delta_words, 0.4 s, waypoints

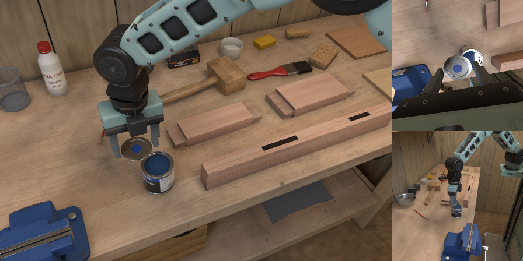R -106 542 452, -1 100 0, 92 1 40, 69. Camera 678, 2 74 68, 100 -3 0

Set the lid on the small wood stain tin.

R right 26 up 1 away 2 tipaway 0 close 10
